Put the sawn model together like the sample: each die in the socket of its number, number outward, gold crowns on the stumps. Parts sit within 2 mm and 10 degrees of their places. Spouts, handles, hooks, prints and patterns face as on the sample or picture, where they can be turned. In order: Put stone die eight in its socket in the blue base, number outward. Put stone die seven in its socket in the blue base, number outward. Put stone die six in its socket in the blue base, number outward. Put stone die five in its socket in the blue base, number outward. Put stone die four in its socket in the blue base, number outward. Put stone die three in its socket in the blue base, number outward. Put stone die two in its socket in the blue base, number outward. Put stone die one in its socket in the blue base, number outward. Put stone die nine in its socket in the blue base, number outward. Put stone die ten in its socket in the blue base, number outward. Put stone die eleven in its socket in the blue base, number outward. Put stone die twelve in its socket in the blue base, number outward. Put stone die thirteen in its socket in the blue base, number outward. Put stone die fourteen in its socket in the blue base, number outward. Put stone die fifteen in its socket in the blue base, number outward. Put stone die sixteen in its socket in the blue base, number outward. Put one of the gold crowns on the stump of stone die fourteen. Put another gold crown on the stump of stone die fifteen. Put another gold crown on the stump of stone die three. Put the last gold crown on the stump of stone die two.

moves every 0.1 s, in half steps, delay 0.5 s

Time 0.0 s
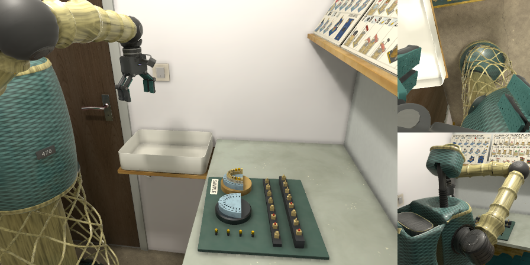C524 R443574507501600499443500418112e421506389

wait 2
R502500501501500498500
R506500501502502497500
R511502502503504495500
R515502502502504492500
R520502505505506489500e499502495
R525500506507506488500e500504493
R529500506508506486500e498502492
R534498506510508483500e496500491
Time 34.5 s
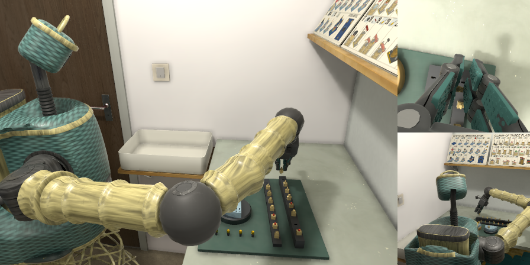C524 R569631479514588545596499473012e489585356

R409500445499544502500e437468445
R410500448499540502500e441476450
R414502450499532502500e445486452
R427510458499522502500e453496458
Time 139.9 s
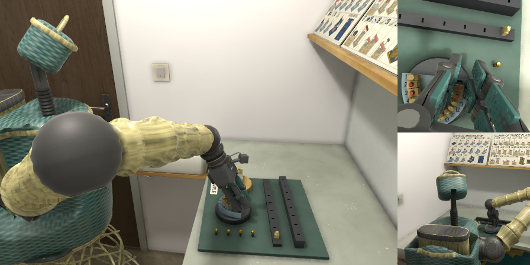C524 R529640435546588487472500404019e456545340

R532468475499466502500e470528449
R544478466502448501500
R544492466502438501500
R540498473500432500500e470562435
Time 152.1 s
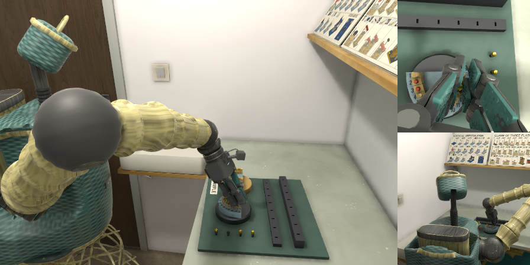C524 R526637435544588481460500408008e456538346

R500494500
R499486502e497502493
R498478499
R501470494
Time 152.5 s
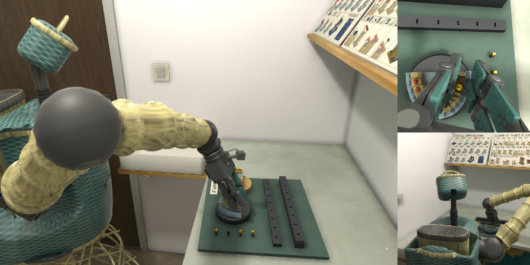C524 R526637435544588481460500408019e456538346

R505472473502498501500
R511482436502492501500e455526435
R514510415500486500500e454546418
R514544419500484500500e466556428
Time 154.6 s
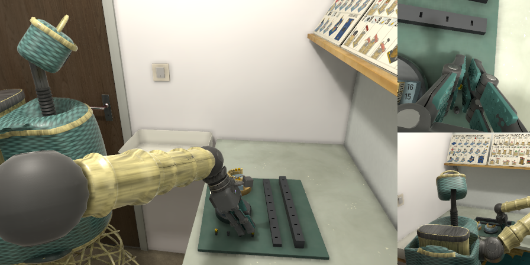C524 R529648416546588487472500404008e447552327

R500436512
R499428539e498464527
R496434568e518458548
R496466580e535460559
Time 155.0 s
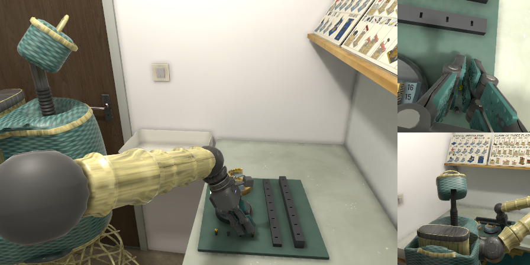C524 R530647416546588487472500404008e446551327

R499494572e540472557
R500514547
R499520521
R499512506
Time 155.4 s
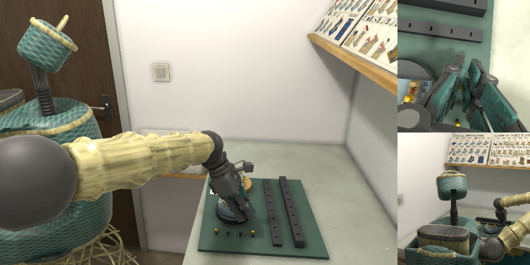C524 R529633422546588487472501404008e446544332

hold
hold
hold
R500506500
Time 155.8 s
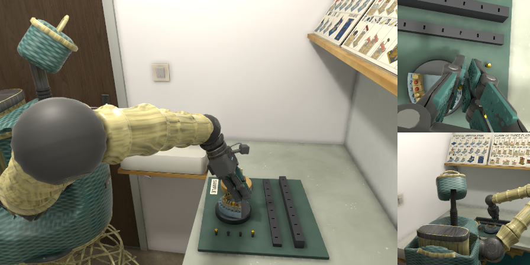C524 R529633435546588487472500404008e453540341

R499512502497500501500
R499514502
R499514502
R498514499
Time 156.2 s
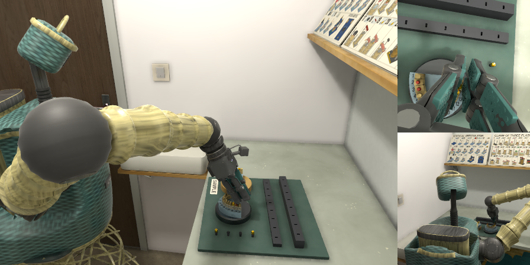C524 R529634435546588487472500404008e453540341

R500512500
R500510500
hold
R500504500
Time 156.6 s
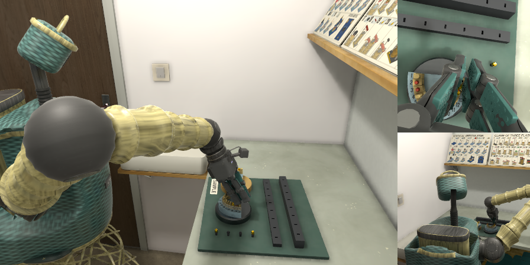C524 R529636435545588486472499404008e454540343

R500500500
hold
hold
R500500500500500500511
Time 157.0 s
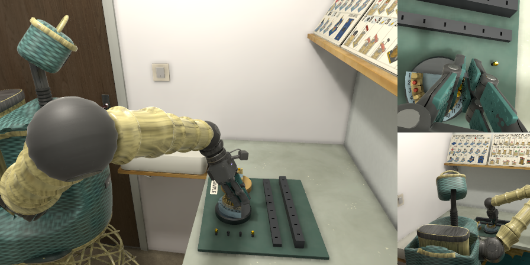C524 R529637435546588486472499404008e455540343

hold
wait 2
R500494500
R500486500e497502493
R497474498500498500500
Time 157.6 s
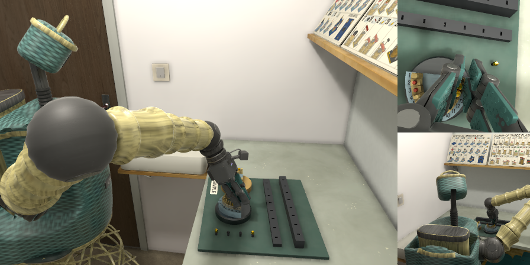C524 R529637435545588486472499404019e455541343

R489468491
R469470474500488500500
R444482450500470500500
R432510438500456500500e411566385
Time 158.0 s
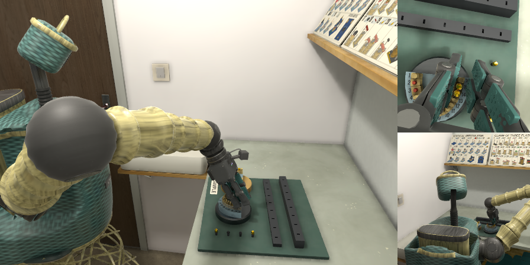C524 R529636435545588486472499404019e454541342

R438538444503450499500e419590387
R456558464502456501500e443584416
R475566483500470500500e477562453
R488560493500484500500e500542481
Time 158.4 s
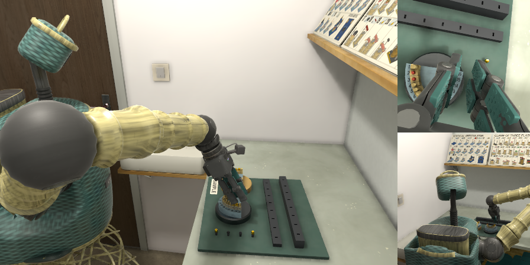C524 R522630429547588491483499401019e443542332

R496544500e509520494
R499524502e511508502
R499508502
hold
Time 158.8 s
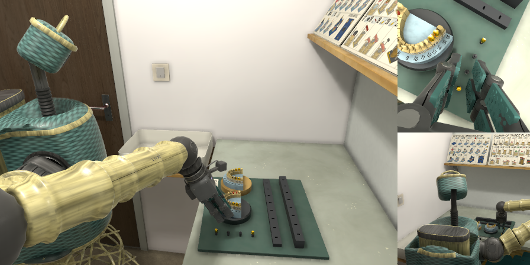C524 R512641420547588507514500401019e431559313

hold
hold
R502502501499500502481
hold
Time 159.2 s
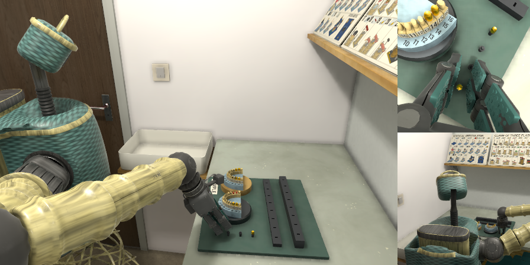C524 R512648420547588508517500401019e433562312

hold
hold
hold
R499490502
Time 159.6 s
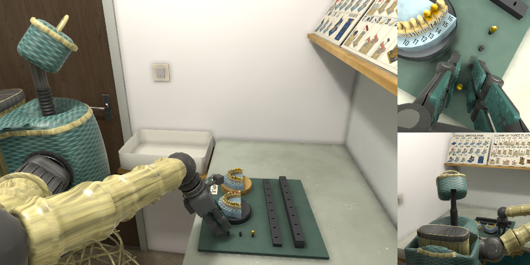C524 R512648420547588508517500401013e433562312

R501478503
R503456507
R508438517
R524430550e525448543
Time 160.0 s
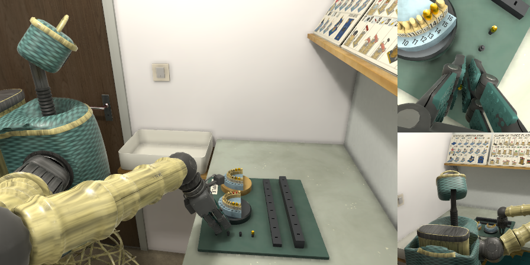C524 R512648420546588508517500401008e433562313

R542438582e560434574
R554462603e583434595
R555486606e587448600
R546502589e576468586
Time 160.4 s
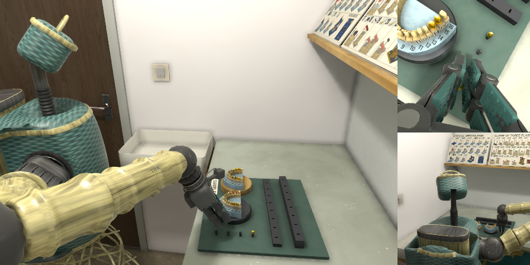C524 R513639421547588508517500401008e431557314

R537508570e558482566
R522514544e538494542
R511518521e522504518
R503510507
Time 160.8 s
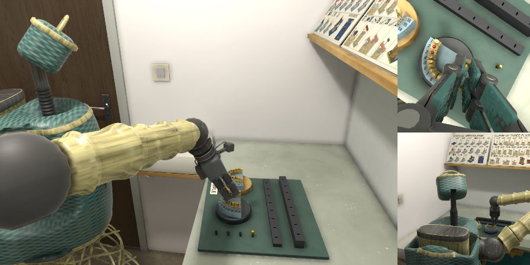C524 R523630441546589507516499401008e447544333

R500504500
hold
hold
R500508500
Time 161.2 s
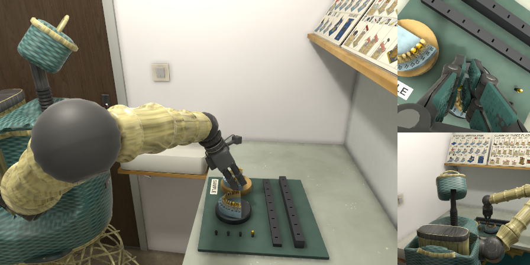C524 R529633452546588507517500401008e457542343

R498514499
R498514499
R500512500
R499512502
R499512502
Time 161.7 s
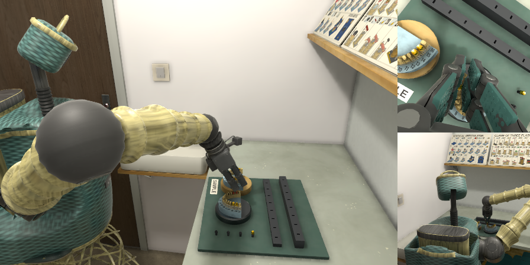C524 R529634452547588508517500401008e457542343

R500510500
hold
R500504500
R500500500
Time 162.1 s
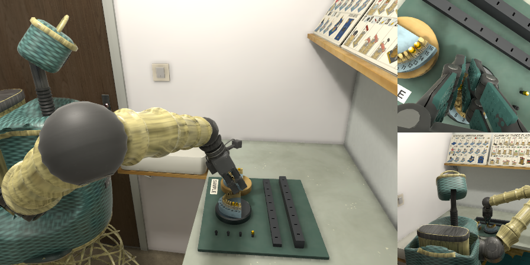C524 R528637452547588508517500401008e458543344

hold
hold
R500500500500500500511
hold
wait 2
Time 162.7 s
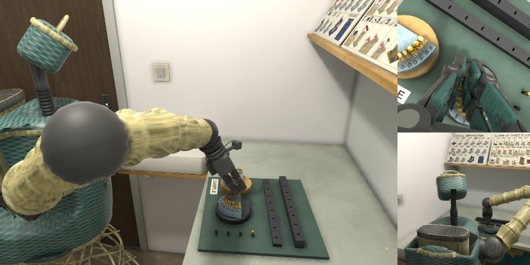C524 R528637452547588508517500401008e458543344

R501494503
R501486503
R501478498
R501470491e486498489
R508472467500502500500e475508471
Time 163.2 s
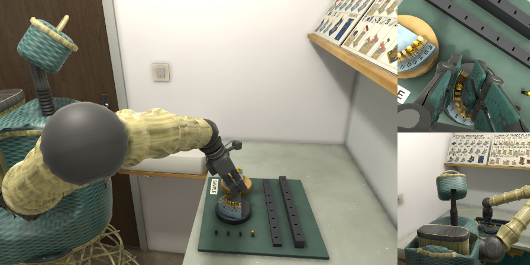C524 R528637452546588508517500401019e458543344

R521482431500506500500e464520448
R531494399500508500500e454532432
R533504384498512499500e451538430
R530520392498514499500e459540440
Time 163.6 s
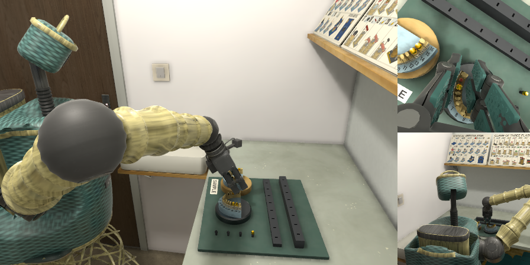C524 R529634452546588508517500401019e456542343

R527542409498512499500e474542451
R520558433500510500500
R510564464500506500500
R504556486498504499500
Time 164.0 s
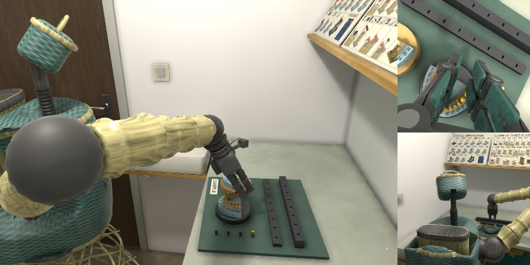C524 R533631435547588506512500401019e447548330

R500538500
R499520502
hold
R500500500
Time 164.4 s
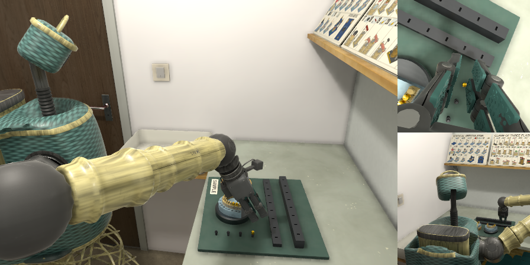C524 R538640417547588502504500400019e444556322

hold
hold
R499502502500500500481
hold
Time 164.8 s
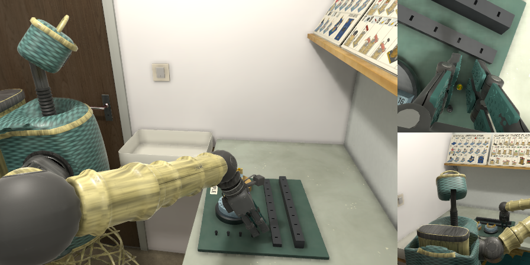C524 R539648416548588501503500400019e445557323

hold
hold
hold
hold
hold
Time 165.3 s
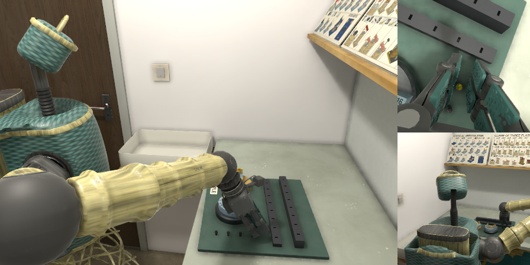C524 R539648416548588501503500400019e446557323

hold
hold
R500490500e498504496
R499476502
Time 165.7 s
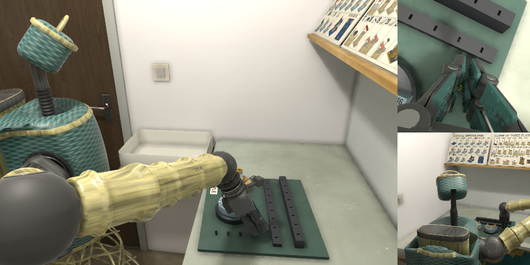C524 R539648416548588501503500400008e446557323

R498454508
R496436521
R489430557e508458533
R480438591e528448557
R476464612e544446574
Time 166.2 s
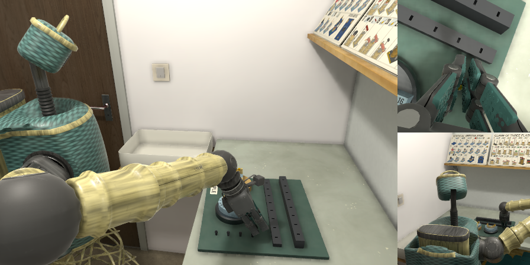C524 R539646416548588501503500400008e445557322

R474488615e553452582
R478502601e550464575
R483508578e538476561
R490514548e527492537
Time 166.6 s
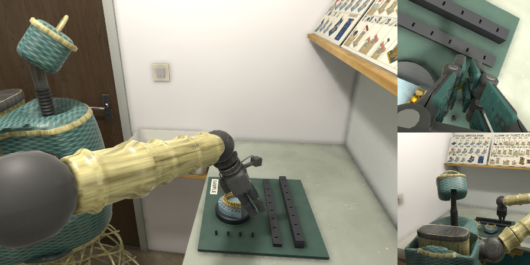C524 R536632427548588501503500400008e446548329

R495518523
R499512506
hold
hold
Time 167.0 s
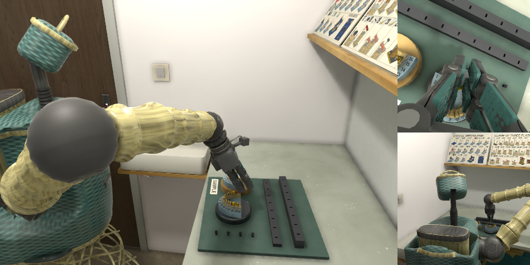C524 R532631449548588501503499400008e457540345

R499506502
R501514503
R501516503
R500512500
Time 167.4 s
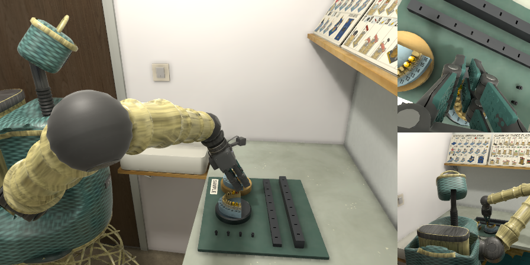C524 R531634452548588501503500400008e459540348

R500512500
R499512502
R499510502
hold
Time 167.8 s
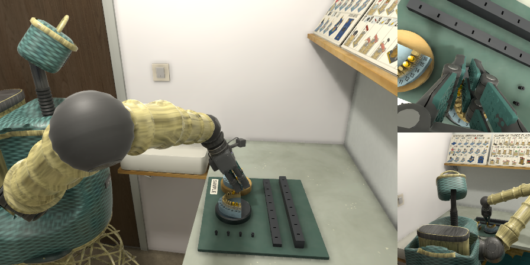C524 R531636452548588501503500400008e460540348

R500504500
R500502500
hold
hold
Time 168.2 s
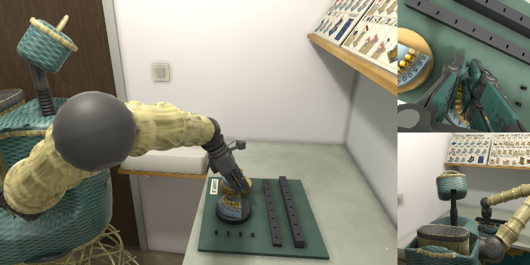C524 R531637452548588501503500400008e460540349

R501500503500500500540
R501500503500500500540
R500500500500500500538
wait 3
R499494502
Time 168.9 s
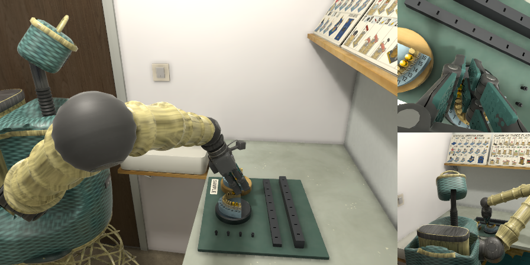C524 R531637452548588501503500400022e460540349

R499486502
R498470499499500502500e490494494
R495454497e482490491
R483440490499506509500e471482487
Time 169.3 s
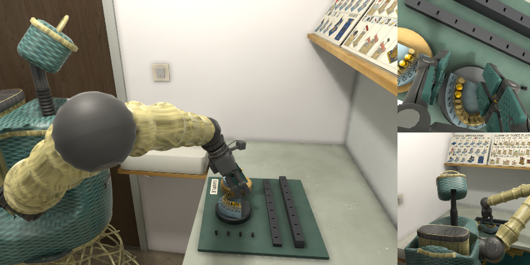C524 R531637452548588501503500400050e460540349

R462428477500514519500e459478480
R449430469501516522500e456482473
R447444468500512519500
R457462474501508514500
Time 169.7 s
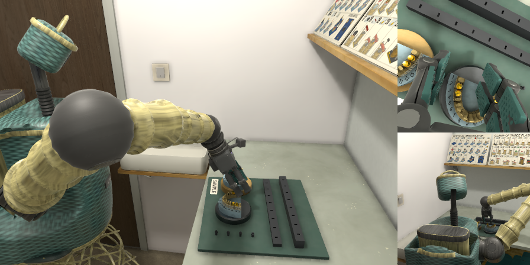C524 R531633452547588501503500400050e458539347

R470476484
R482486491
R493496496499502502500
R498500499
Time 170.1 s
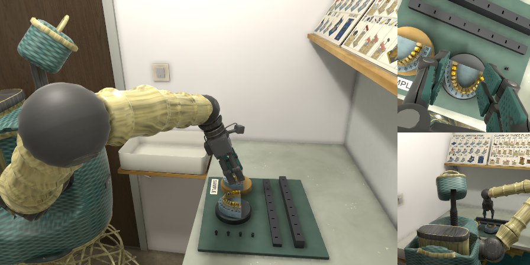C524 R522618446536593498494500400050e449535342

hold
hold
hold
hold
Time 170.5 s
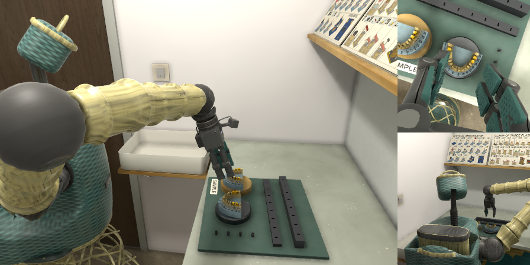C524 R517614443532595498492500400050e445534340

hold
hold
hold
hold
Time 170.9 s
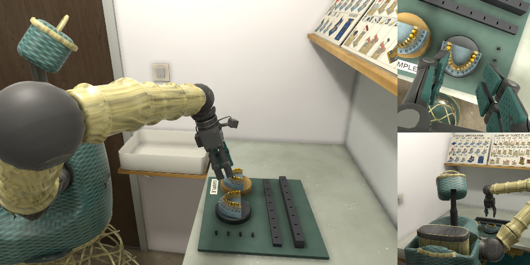C524 R517614443531595497491500400050e445534340

hold
hold
hold
hold
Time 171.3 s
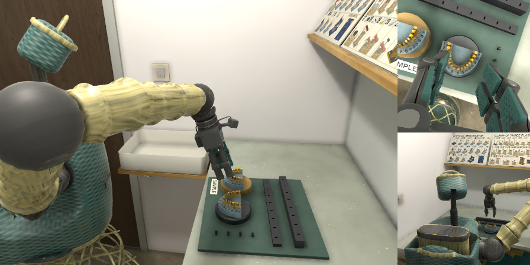C524 R517614443531595497491500400050e445534340

hold
hold
hold
hold
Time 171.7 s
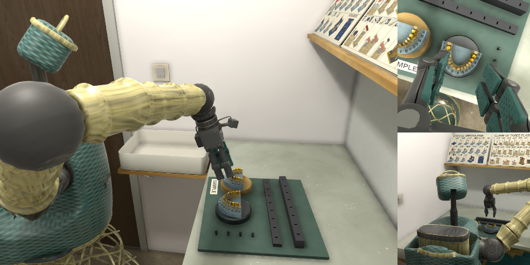C524 R517614443531595497491500400050e445534340

done
